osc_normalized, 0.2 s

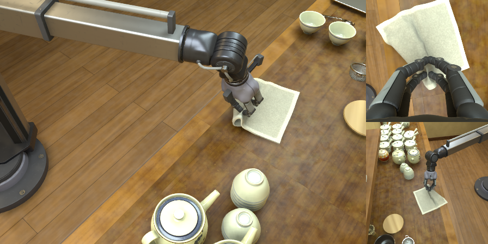R 400 1093 49, -17 33 -93, 76 64 9, 0, tips 18 -2 147, 18 7 148, -18 10 148, -18 -7 148. Camera 1017 854 791, -61 6 -79, 9 100 1

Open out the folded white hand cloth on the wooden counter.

[-0.001, -0.006, 0.124, 0.003, 0.002, 0.000, 1.00, 0.000, 0.000, 0.000, 0.000, 0.000, 0.000, 0.000, 0.000, 0.000, 0.000, 0.000, 0.000]
